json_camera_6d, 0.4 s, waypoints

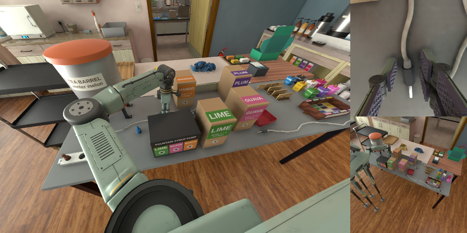R -61 -39 736, -7 68 73, 9 73 -68, 31. Base. Camera 1338, 0 -68 -74
{"arm": {"position": [-0.061, -0.039, 0.736], "rotation": [0.993, -0.019, 0.115, 0.092, 0.732, -0.675], "gripper": 0.031}, "base": [0.000, 0.000, 0.000]}

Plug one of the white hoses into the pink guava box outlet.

{"arm": {"position": [-0.061, -0.037, 0.738], "rotation": [0.993, -0.018, 0.115, 0.092, 0.733, -0.674], "gripper": 0.031}, "base": [0.000, 0.000, 0.000]}
